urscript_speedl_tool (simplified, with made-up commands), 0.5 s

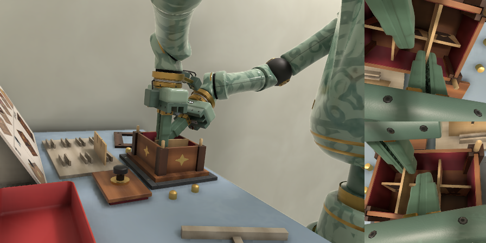R -22 158 637, -57 61 -56, -70 1 72, 0. L -31 156 597, -1 100 0, 49 1 -87, 3. Base. Camera 231, 2 18 98, 100 -9 0

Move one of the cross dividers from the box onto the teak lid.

right: speedl(in_tool([0.000, 0.000, 0.000, 0.00, 0.00, 0.00]), a=5)
right: rq_move(255)
left: speedl(in_tool([-0.001, 0.000, -0.082, 0.00, 0.01, 0.00]), a=5)
left: rq_move(255)
set_base([0.000, 0.000, 0.000])
